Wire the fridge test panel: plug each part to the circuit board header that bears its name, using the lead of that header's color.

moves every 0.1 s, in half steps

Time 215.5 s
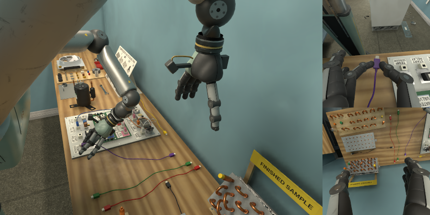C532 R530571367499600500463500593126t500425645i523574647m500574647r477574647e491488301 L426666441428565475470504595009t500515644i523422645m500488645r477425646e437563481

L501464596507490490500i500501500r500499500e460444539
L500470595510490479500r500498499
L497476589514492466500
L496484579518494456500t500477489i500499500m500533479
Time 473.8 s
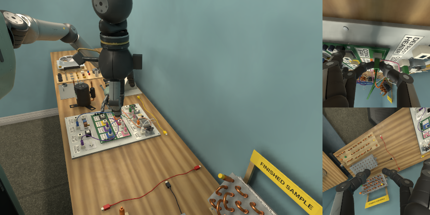C532 R480570365499600500499500600026t500477645i523603629m500521647r477603629e420488319 L437688547524578442591503541005t500513642i523422645m500491643r477423645e384571542

L494496494503500497500
L496494496
L496494496
hold
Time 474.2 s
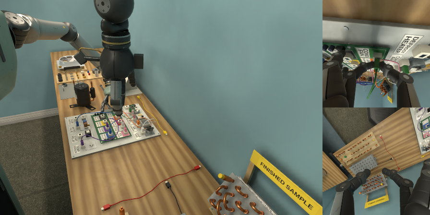C532 R480570366499600500499500600026t500477645i523603629m500521647r477603629e420488319 L437688547524579443591502541005t500514643i523422645m500491643r477423645e382569542

hold
L496494496500500497500
hold
hold
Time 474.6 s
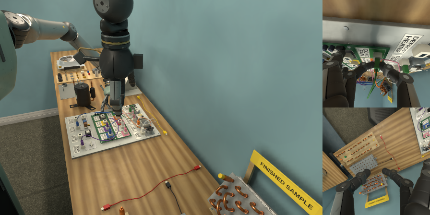C532 R480570366499600500500500600026t500477645i523603629m500521647r477603629e420488318 L436688547524579443591501541005t500514643i523422645m500491643r477423645e382569543

Lt500477486i500494497m500537472r500493497
Lt500512500i500482489m500503495r500482490
Lt500523499i500474483m500489498r500476484
Lt500526497i500478484m500488497r500480486
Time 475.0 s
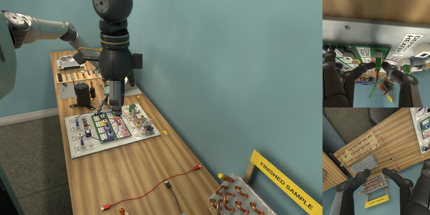C532 R480570366499600500499500600026t500477645i523603629m500521647r477603629e420488318 L436688546525578443591501541014t500522643i523406636m500491641r477408637e382569543

Lt500514499i500489491m500487498
Lt500499501i500498498m500487503
Lt500491503m500493506
Lt500490503m500498505
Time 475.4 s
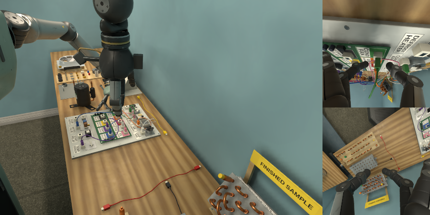C532 R480570366499600500500500600026t500477645i523603629m500521647r477603629e420488319 L436687546525578443591501541039t500531643i523398630m500474644r477396628e382569543

Lm500501503
L497498497
hold
Lm500500501
L497494500
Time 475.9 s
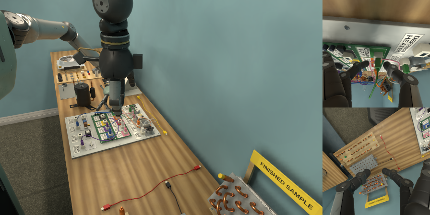C532 R480570366499600500500500600026t500477645i523603629m500521647r477603629e420488319 L436687546525578443591501541033t500526645i523398630m500475646r477396628e382569543

L492476514
L485454530
L478436543
L475424548
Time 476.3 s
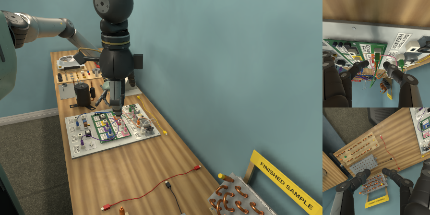C532 R480570366499600500499500600026t500477645i523603629m500521647r477603629e420488319 L434679552525578443591501541033t500526645i523398630m500475647r477396628e378564544

L477418550
L479412547
L485410536500502500500
L489410523
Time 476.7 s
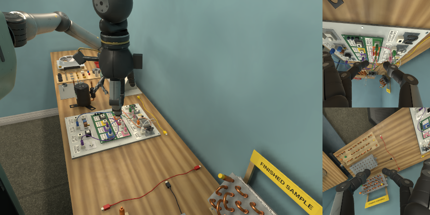C532 R480570366499600500500500600026t500477645i523603629m500521647r477603629e420488319 L430664562525579444591501542033t500526645i523398630m500475647r477396628e374557546

L493420507
L496436501
L497462497
L497486497
